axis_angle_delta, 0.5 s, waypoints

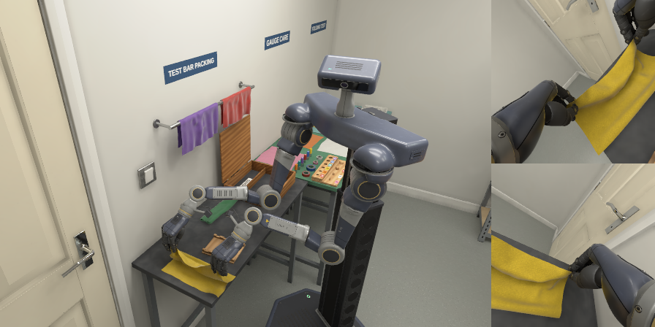R 639 -169 883, 17 7 -98, 89 41 18, 0, tips 11 49 122, 22 50 126, 2 55 128, -13 47 122, -27 49 109. L 513 7 883, 17 4 -98, -95 -27 -18, 0, tips 18 -53 120, 21 -61 127, 5 -37 120, -12 -46 121, -28 -49 109. Base. Camera 807 880 1831, -36 -80 -48, -91 41 1

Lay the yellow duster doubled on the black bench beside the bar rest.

right position: 2.3 1.6 -2.7; rotation: -0.43 0.90 0.01 3.3; thumb: 0.9 3.3 -2.0; index: -0.4 -2.4 -1.2; middle: 0.3 -1.7 -0.9; ring: 0.0 0.0 0.0; little: 0.0 0.0 0.0
left position: 2.3 1.6 -2.8; rotation: -0.27 0.96 0.00 3.0; thumb: 0.2 -2.3 -1.5; index: -0.1 2.7 -1.2; middle: 0.0 0.1 -0.1; little: 0.0 0.0 0.0
base: 0.0 0.0 0.0
